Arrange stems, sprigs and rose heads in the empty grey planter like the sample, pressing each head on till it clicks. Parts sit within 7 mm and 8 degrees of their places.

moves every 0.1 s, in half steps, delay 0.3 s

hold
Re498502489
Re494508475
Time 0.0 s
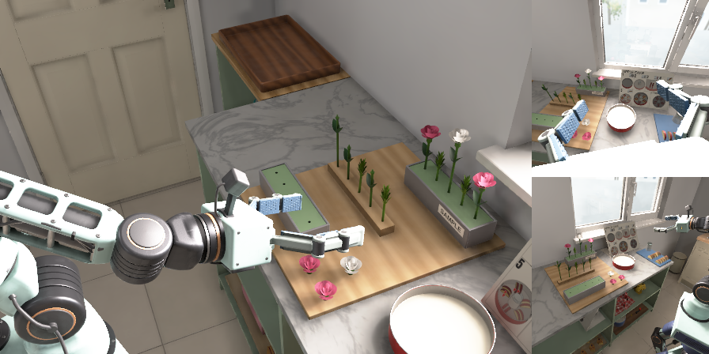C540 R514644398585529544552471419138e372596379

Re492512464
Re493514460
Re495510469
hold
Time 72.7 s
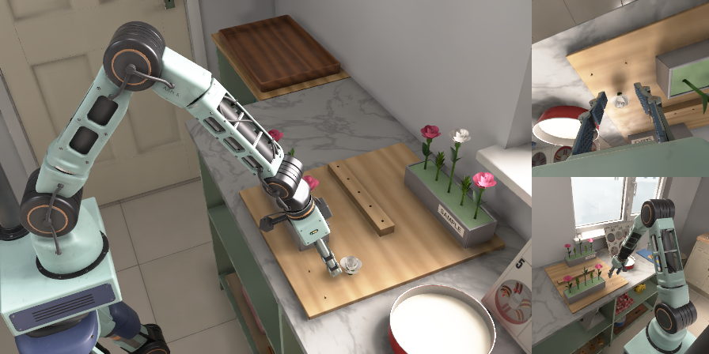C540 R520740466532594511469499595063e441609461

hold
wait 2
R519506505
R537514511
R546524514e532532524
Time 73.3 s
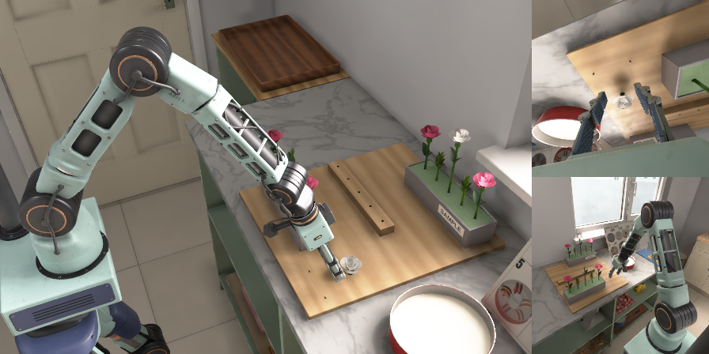C540 R522743464532594511469500595063e442610460

R544526514e535536522
R538526513e530532513
R529524509e525526506
R515516505e514516502
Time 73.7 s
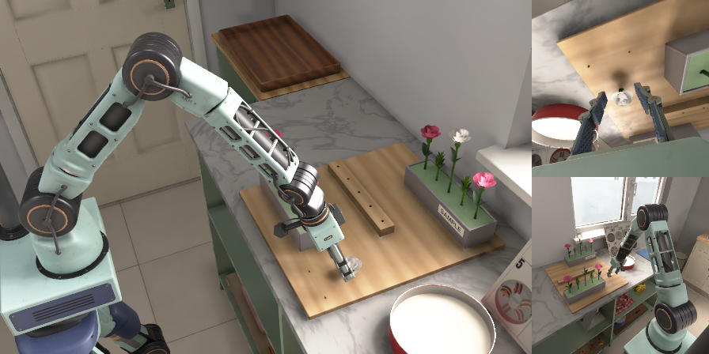C540 R527745466532594511469500595063e447614463

Re502504498
hold
R500498500498500500476
hold
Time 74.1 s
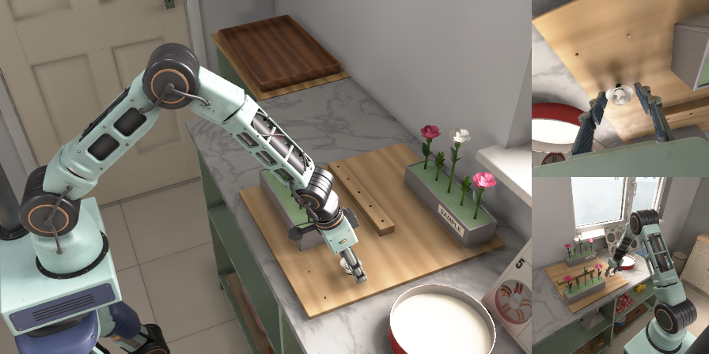C540 R535750468532594511469500595063e452620465

hold
hold
hold
hold
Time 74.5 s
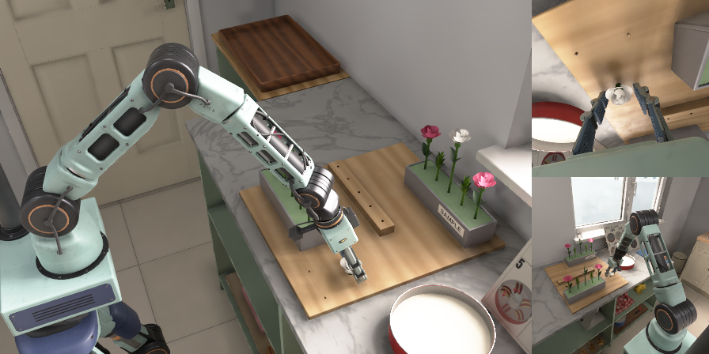C540 R535750469532594510469501595053e452620466

hold
hold
R500476500
R499450504
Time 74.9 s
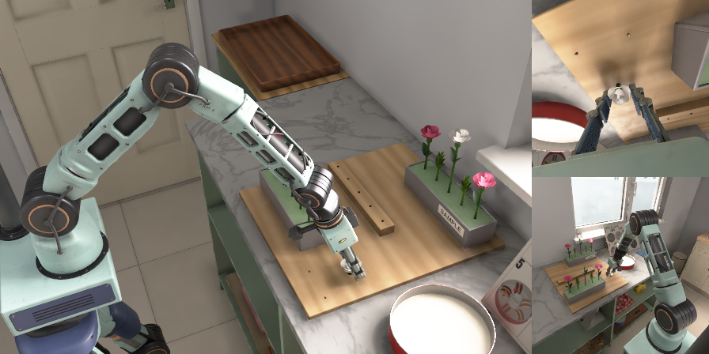C540 R535750468532594510469501595041e452620466

R496426522500500500497
R493420539
R493416552500500500500
R490418557
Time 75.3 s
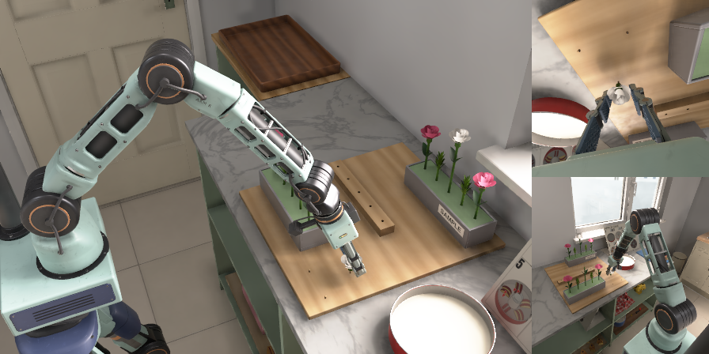C540 R535745469533594510469501595042e449617466

R488420559
R485422560
R479424559
R473428562
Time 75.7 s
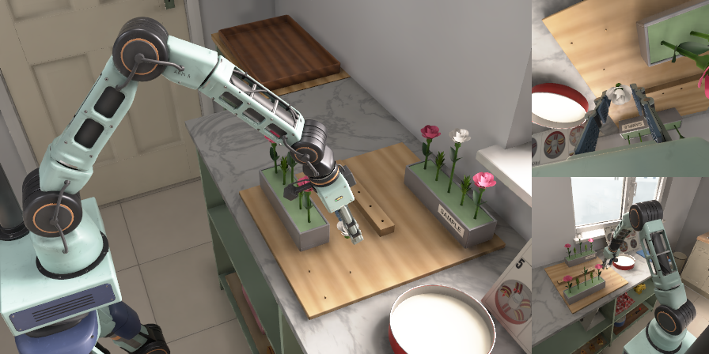C540 R533727479533594510469500595046e439609473

R464436565
R456442565
R446450566
R442454567
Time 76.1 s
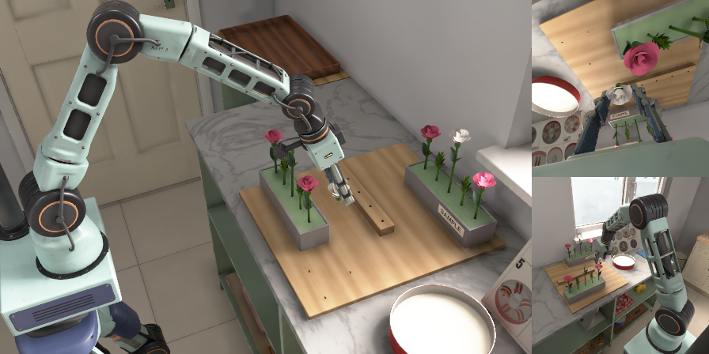C540 R529712491533594510469500595047e428603478

R437460568
R438464566
R445470557
R455478547
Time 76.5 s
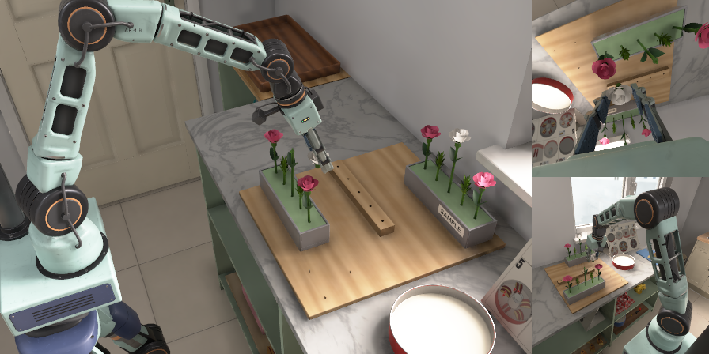C540 R517698507533594511469500595047e416598479

R473488528
R490496510
R498500502
hold
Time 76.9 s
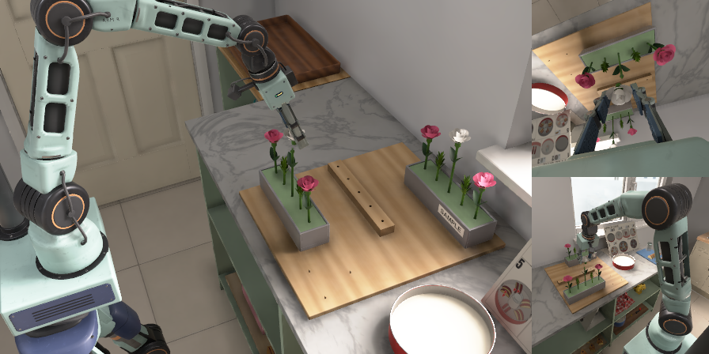C540 R505691520533594510469500595047e407595479

hold
hold
hold
R506514499
R510524500
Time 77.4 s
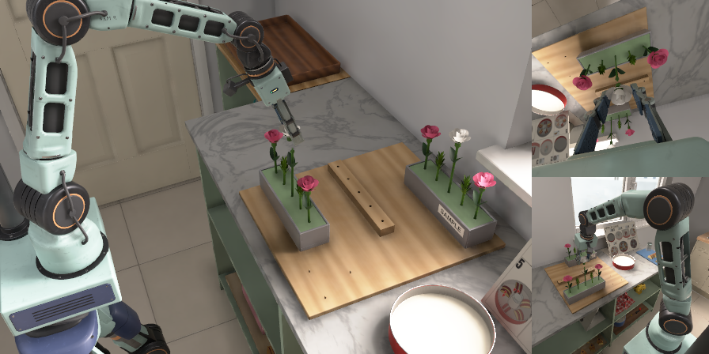C540 R504691522532594511469500595047e406595478

R508526499
R502518498
R500514498
R500514500
